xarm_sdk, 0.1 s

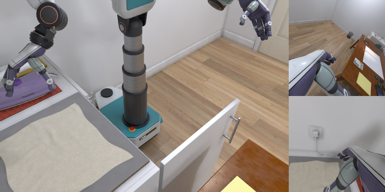R 277 -616 1037, 39 -20 -90, -41 -91 3, 93, tips 15 -10 122, 21 103 119, 4 105 123, -13 105 119, -28 102 98. L 569 104 1096, 43 -76 -49, -66 -64 40, 93, tips 15 10 122, 21 -103 119, 4 -105 123, -13 -106 119, -28 -102 98. Camera 882 -712 1491, -54 49 -68, 67 74 0
right.set_servo_cartesian([277.2, -616.2, 1037.4, 178.3, -25.7, -23.5])
right.set_gripper_position(850)
right.move_thumb(14.8, -9.8, 122.0)
right.move_index(21.3, 103.4, 119.1)
right.move_middle(4.0, 105.1, 122.9)
right.move_ring(-12.5, 105.4, 119.5)
right.move_little(-28.3, 101.5, 98.4)
left.set_servo_cartesian([568.9, 104.5, 1096.4, 140.6, -50.7, -13.4])
left.set_gripper_position(850)
left.move_thumb(15.0, 9.7, 122.0)
left.move_index(21.3, -103.4, 119.1)
left.move_middle(4.0, -104.9, 122.9)
left.move_ring(-12.6, -105.6, 119.4)
left.move_little(-28.4, -101.5, 98.4)

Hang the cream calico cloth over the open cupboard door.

right.set_servo_cartesian([268.1, -620.9, 1016.6, 178.0, -22.4, -17.4])
right.move_thumb(14.8, -9.7, 122.0)
left.set_servo_cartesian([569.1, 104.5, 1096.2, 140.6, -50.7, -13.4])
